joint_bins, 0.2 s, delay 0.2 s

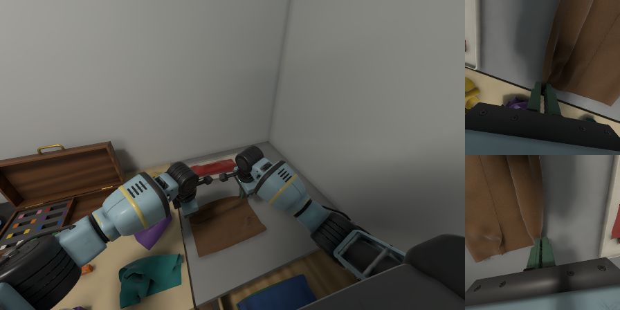R joints 58 17 -33 79 32 -99 -72, 572 -202 865, 15 3 -99, 98 16 15, 3. L joints 81 5 -77 67 54 -86 -23, 554 12 865, 17 3 -99, -98 -13 -17, 8. Torso joints 482. Base. Head -17 37. Camera 141 -26 1418, 76 -24 -60, -30 -96 0

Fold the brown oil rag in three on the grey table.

117 135 131 150 126 131 133 8 127 134 124 151 116 124 144 13 128 128 128 128 128 128
